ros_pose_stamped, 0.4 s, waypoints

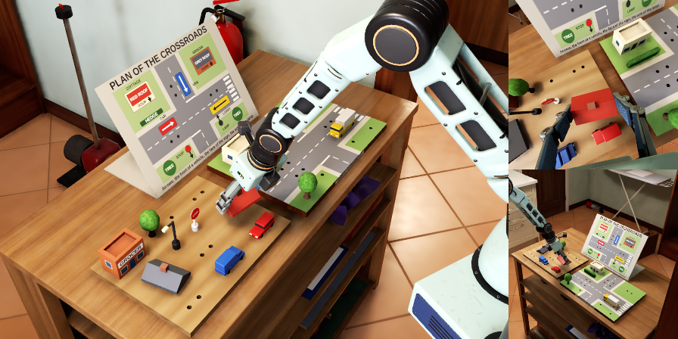R 540 266 83, 42 10 -90, 24 -97 0, 85. Camera -303 675 985, 66 -35 -66, -48 -88 -2
pose: {position: {x: 0.5404, y: 0.2661, z: 0.0829}, orientation: {x: -0.968, y: -0.117, z: -0.222, w: 0.026}}
gripper: {position: 0.0847}

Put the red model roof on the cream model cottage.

pose: {position: {x: 0.6137, y: 0.2261, z: 0.1171}, orientation: {x: -0.963, y: -0.154, z: -0.220, w: 0.038}}
gripper: {position: 0.0757}
